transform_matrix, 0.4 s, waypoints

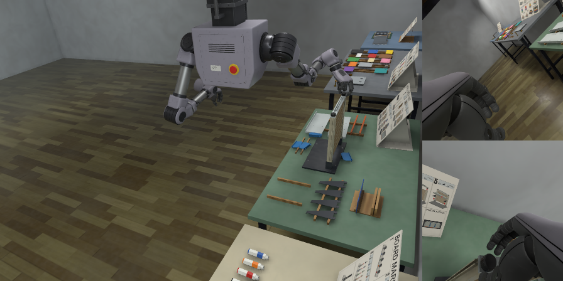R 579 -402 342, 0 0 -100, -47 -88 0, 36, tips 15 21 124, 23 72 126, 5 72 126, -11 40 65, -27 38 58. L 350 305 295, 26 10 -96, -96 12 -24, 25, tips 15 -27 124, 22 -67 125, 5 -66 125, -11 -40 66, -27 -38 59. Base. Camera -1293 -675 1095, 73 47 -49, 49 -87 -10
right matrix: 0.882 -0.471 0.003 0.579 -0.471 -0.882 0.002 -0.402 0.002 -0.003 -1.000 0.342; gripper: 0.036; thumb: 0.015 0.021 0.124; index: 0.023 0.072 0.126; middle: 0.005 0.072 0.126; ring: -0.011 0.040 0.065; little: -0.027 0.038 0.058
left matrix: -0.088 -0.963 0.256 0.350 -0.988 0.117 0.103 0.305 -0.129 -0.244 -0.961 0.295; gripper: 0.025; thumb: 0.015 -0.027 0.124; index: 0.022 -0.067 0.125; middle: 0.005 -0.066 0.125; ring: -0.011 -0.040 0.066; little: -0.027 -0.038 0.059
base: 0.000 0.000 0.000

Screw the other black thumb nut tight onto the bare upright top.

right matrix: 0.960 0.280 -0.002 0.579 0.280 -0.960 0.006 -0.402 0.000 -0.006 -1.000 0.340; thumb: 0.015 0.020 0.124; ring: -0.011 0.040 0.066; little: -0.027 0.038 0.059
left matrix: -0.088 -0.963 0.256 0.350 -0.988 0.118 0.103 0.306 -0.130 -0.244 -0.961 0.295
